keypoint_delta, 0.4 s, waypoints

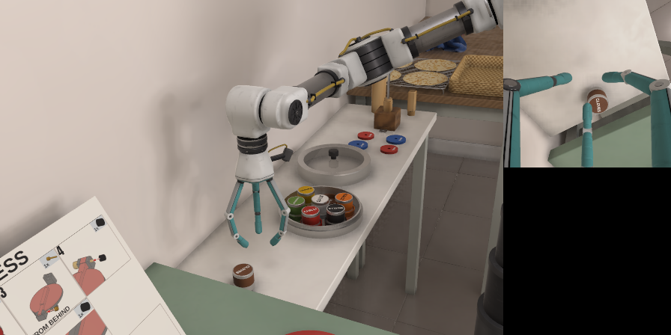R -34 637 949, -1 100 -5, 2 -5 -100, 53, tips 0 -32 199, 28 16 199, -29 17 199. Camera 724, -3 44 90, 100 8 0

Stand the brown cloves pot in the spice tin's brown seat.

R465513450495501493495500502t500500500i499500500m500500500
